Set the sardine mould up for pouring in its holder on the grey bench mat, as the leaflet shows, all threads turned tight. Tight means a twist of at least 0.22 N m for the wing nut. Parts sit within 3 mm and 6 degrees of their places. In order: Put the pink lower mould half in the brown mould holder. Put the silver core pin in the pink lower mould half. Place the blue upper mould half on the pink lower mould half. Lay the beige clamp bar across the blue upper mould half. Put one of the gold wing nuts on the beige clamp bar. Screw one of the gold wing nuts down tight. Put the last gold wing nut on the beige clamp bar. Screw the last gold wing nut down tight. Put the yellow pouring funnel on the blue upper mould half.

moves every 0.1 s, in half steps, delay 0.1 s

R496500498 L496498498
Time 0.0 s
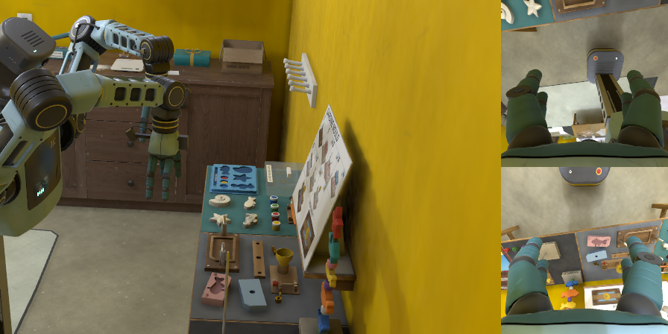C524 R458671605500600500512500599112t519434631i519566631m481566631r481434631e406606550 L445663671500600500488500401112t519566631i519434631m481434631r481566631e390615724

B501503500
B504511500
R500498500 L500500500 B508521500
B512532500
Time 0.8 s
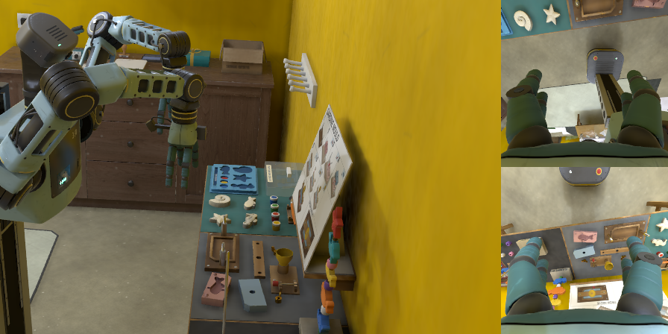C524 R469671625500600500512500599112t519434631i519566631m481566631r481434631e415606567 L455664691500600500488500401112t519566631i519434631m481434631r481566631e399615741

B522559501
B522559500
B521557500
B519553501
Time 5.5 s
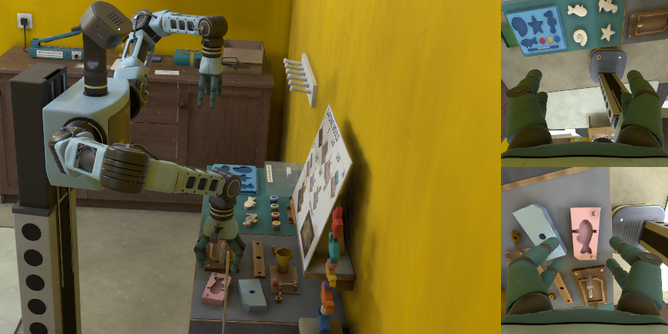C524 R493731618500600500401500516068t519458631i519542631m481542631r481458631e441648569 L476663747500600500489500401112t519566631i519434631m481434631r481566631e419622796

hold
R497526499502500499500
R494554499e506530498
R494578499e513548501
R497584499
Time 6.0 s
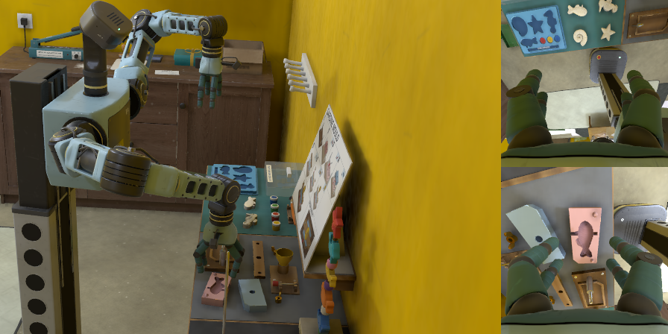C524 R492737618500600500401500516068t519458631i519542631m481542631r481458631e442650569 L476663747500600500489500401112t519566631i519434631m481434631r481566631e419622796

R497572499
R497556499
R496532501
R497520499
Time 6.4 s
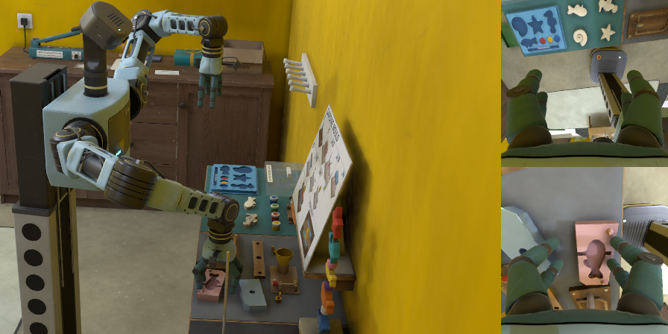C524 R492747618499600501401499516068t519458631i519542631m481543631r481458631e444657570 L476663747500600500489500401112t519566631i519434631m481434631r481566631e419622796

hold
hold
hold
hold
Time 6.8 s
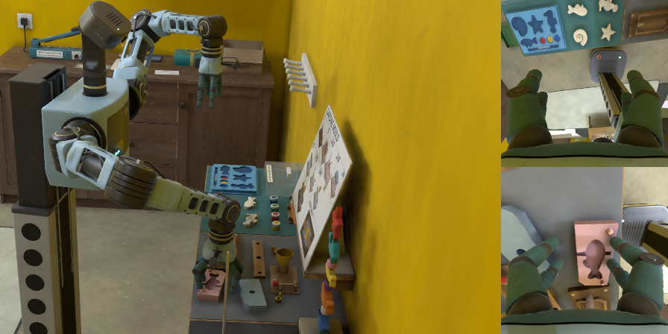C524 R492748618498600501401498515068t519458631i519542630m481542630r481458631e445657571 L476663747500600500489500401112t519566631i519434631m481434631r481566631e419622796

R496500498
R496484498
R499470498m500500501
R499462498
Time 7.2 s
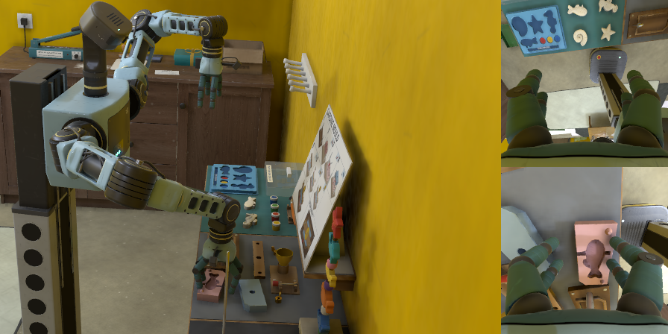C524 R492747618498600501401498516068t519458631i519542631m481542631r481458631e444657570 L476663747500600500489500401112t519566631i519434631m481434631r481566631e419622796

R497468499
L496498501
hold
hold
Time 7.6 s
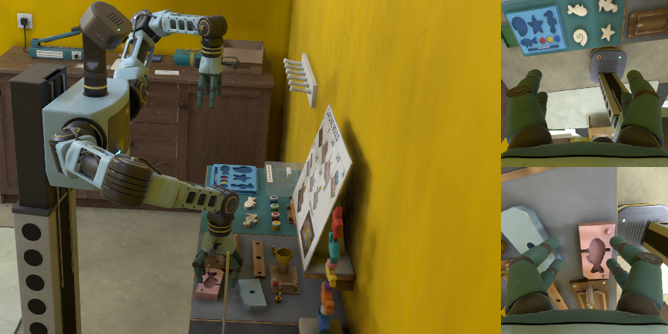C524 R492742618500600500401500516068t519458631i519542631m481542631r481458631e442655569 L476663747500600500489500401112t519566631i519434631m481434631r481566631e419622796

hold
hold
R493476504
R489458509499498498500
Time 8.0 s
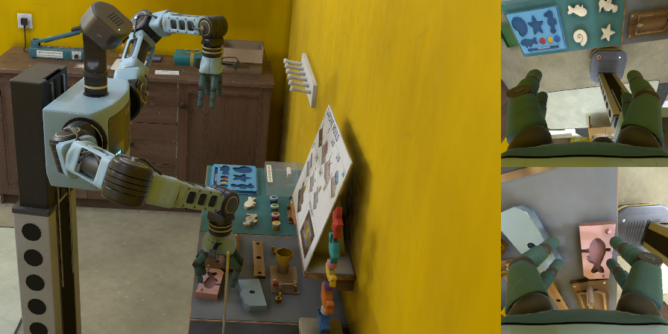C524 R492742618500600500401500516068t519458631i519542631m481542631r481458631e442655569 L476663747500600500489500401112t519566631i519434631m481434631r481566631e419622796

R479472526499494498500
R468506538500490500500
R472542533500492500500
R482562519
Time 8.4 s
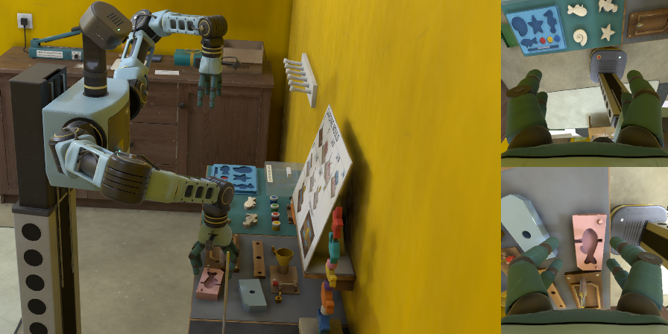C524 R489739623501600500401501512068t519458631i519542631m481542631r481458631e442653569 L476663747500600500489500401112t519566631i519434631m481434631r481566631e419622796

R493562504500498500500e519520514
R498550501
R497530499
hold
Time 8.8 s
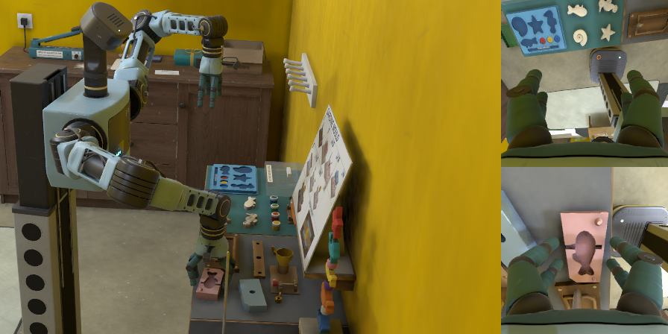C524 R488749624500600500401500511068t519458631i519542631m481542631r481458631e445657571 L476663747500600500489500401112t519566631i519434631m481434631r481566631e419622796

hold
hold
Rt500505500i500495500m500496500r500504500
hold
Rt500505500r500504500
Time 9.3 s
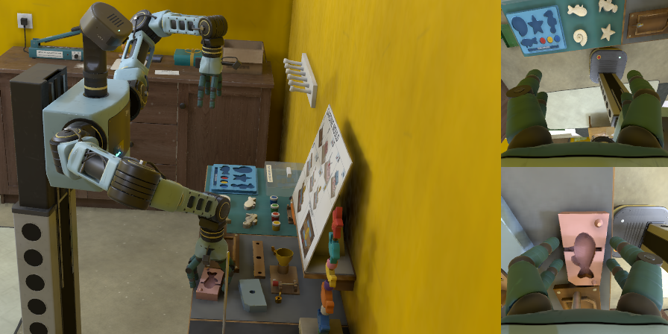C524 R487750624501600500401501511066t519459631i519541631m481542632r481459631e446657572 L476663747500600500489500401112t519566631i519434631m481434631r481566631e419622796

Rt500505500i500495500m500496500r500505500
Rt500505500i500495500m500495500r500505500
Rt500505500i500495500r500505500
Rt500499500i500495500m500495500r500505500
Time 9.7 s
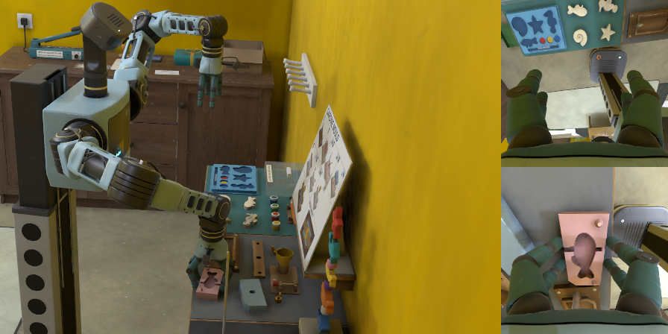C524 R487750624501600500401501511055t519465631i519536631m481537632r481464631e446657572 L476663747500600500489500401112t519566631i519434631m481434631r481566631e419622796

Rt500501500i500499500m500499500r500501500
Rt500511498i500483497m500483497r500516497
Rt500523494i500469490m500469490r500531490
R500494500t500529490i500458483m500459483r500542483
R498474501t500528491m500460484r500540484
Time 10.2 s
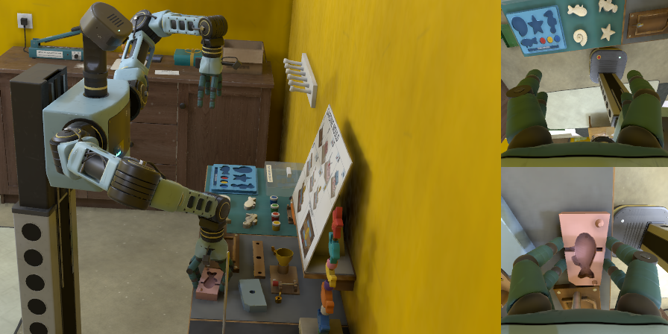C524 R487750624501600500401501511050t519467631i519534631m481533631r481467631e446657572 L476663747500600500489500401112t519566631i519434631m481434631r481566631e419622796

R498444501t500527492m500460484
R498410504500494500500
R498386508500484500500
R501386523500452500500
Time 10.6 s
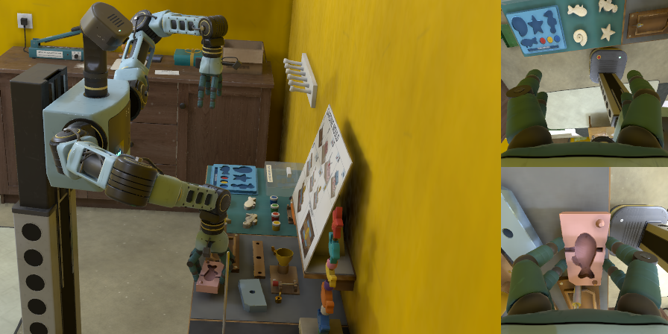C524 R487742624501600500401501510049t519468630i519533631m481533631r481468631e444654570 L476663747500600500489500401112t519566631i519434631m481434631r481566631e419622796

R503402541498418501500e511460517
R505430554498394501500e526468528
R507456558498384501500e533476535
R508476559500380500500
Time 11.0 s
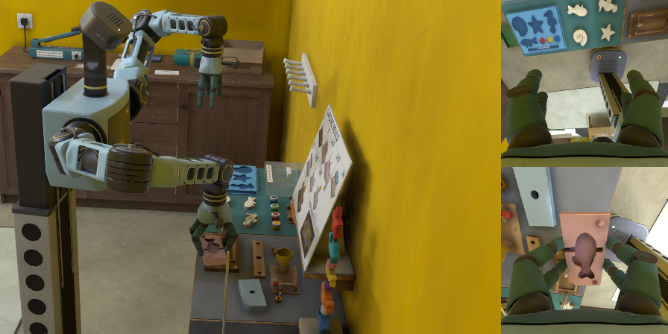C524 R488725630501600500404501471049t519468630i519533631m481533631r481468631e444648572 L476663747500600500489500401112t519566631i519434631m481434631r481566631e419622796

R507488558500380500500
R506494559501380502500
R506498559501380502500
R506498559500380500500e535502542
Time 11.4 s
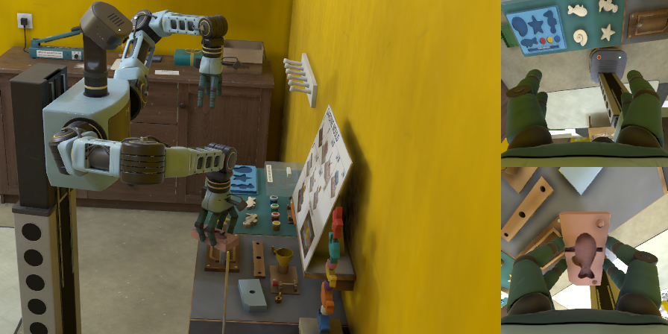C524 R490722640500600499447499415049t519468630i519533631m481533631r481468631e450647578 L476663747500600500489500401112t519566631i519434631m481434631r481566631e419622796

R507498558502380499500e533502543
R507498558502380499500
R506498559500380500500
R506498559500380500500
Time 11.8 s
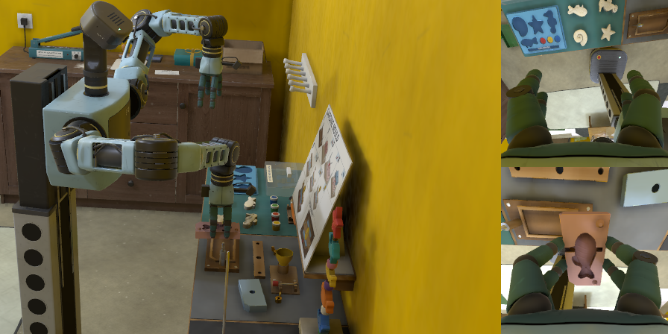C524 R491722650500600499516499401049t519468630i519533631m481533631r481468631e456648585 L476663747500600500489500401112t519566631i519434631m481434631r481566631e419622796

R506502559500380500500
R507506558503380501500
R507514558503380501500e525516548
R505526554503386501500
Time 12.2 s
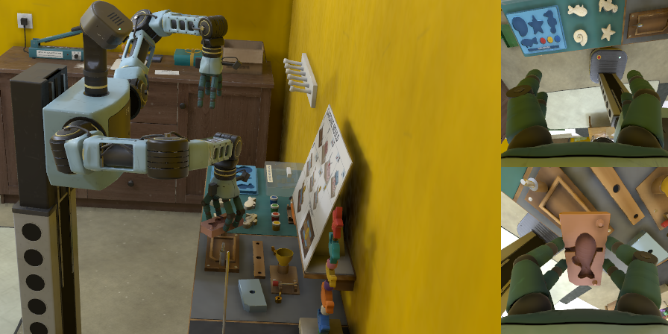C524 R493723661500600499577500436049t519468630i519533631m481533631r481468631e461650594 L476663747500600500489500401112t519566631i519434631m481434631r481566631e419622796

R503540548500396500500
R502552535500426500500
R501554519502456499500
R500538507502480499500
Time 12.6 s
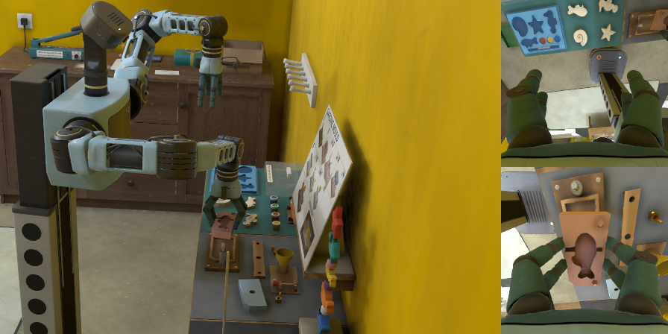C524 R494729670499600499600501493049t519468630i519533631m481533631r481468631e465654602 L476663747500600500489500401112t519566631i519434631m481434631r481566631e419622796

hold
hold
hold
hold
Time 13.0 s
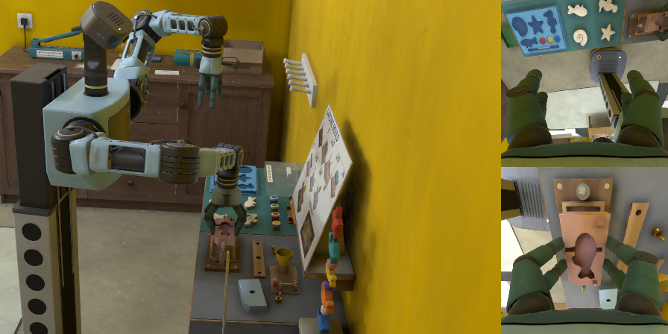C524 R494734671500600500600500502049t519468630i519533631m481533631r481468631e466657603 L476663747500600500489500401112t519566631i519434631m481434631r481566631e419622796

hold
hold
R498498497
hold
hold
R496498498
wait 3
R497506499
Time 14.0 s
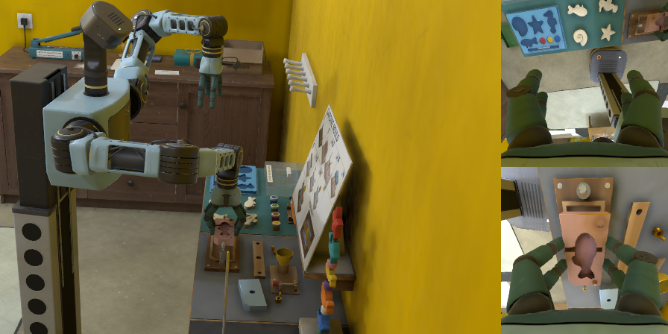C524 R494734670500600500600500502049t519468630i519533631m481533631r481468631e466657603 L476663747500600500489500401112t519566631i519434631m481434631r481566631e419622796

R497518499
R496532501
R496540501
R497542499
